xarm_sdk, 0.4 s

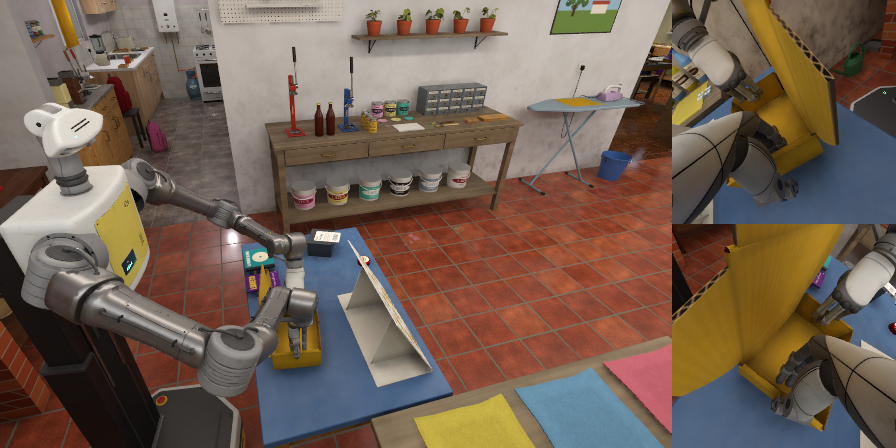R 543 -88 849, -5 -37 -93, -9 93 -37, 22, tips 16 33 134, 24 69 135, 6 74 135, -12 51 123. L 535 142 830, -6 13 -99, -4 99 13, 36, tips 14 -25 134, 25 -77 136, 6 -78 136, -11 -28 84. Base. Camera 570 -868 1821, 11 83 -54, 99 -13 0
right.set_servo_cartesian([543.2, -88.4, 849.1, -158.4, -4.2, -176.4])
right.set_gripper_position(180)
right.move_thumb(15.7, 33.1, 134.2)
right.move_index(24.0, 68.5, 134.6)
right.move_middle(6.0, 74.0, 134.7)
right.move_ring(-11.9, 51.5, 123.3)
left.set_servo_cartesian([535.0, 142.3, 830.1, 172.3, -3.3, -177.2])
left.set_gripper_position(299)
left.move_thumb(14.3, -24.6, 134.0)
left.move_index(25.0, -76.9, 135.7)
left.move_middle(6.4, -77.6, 135.6)
left.move_ring(-11.0, -28.3, 84.3)
base.move(0.0, 0.0, 0.0)

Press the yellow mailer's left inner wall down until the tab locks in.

right.set_servo_cartesian([542.8, -86.2, 852.1, -154.6, -4.4, -179.7])
right.set_gripper_position(74)
right.move_thumb(16.4, 38.6, 132.9)
right.move_index(24.0, 68.4, 134.6)
right.move_middle(6.0, 74.2, 134.8)
right.move_ring(-11.0, 40.4, 116.4)
left.set_servo_cartesian([534.2, 143.1, 826.0, 172.0, -4.0, -177.0])
left.set_gripper_position(300)
left.move_thumb(14.6, -24.5, 134.0)
left.move_index(25.1, -76.8, 135.8)
left.move_middle(6.4, -77.8, 135.6)
left.move_ring(-11.0, -29.4, 86.2)
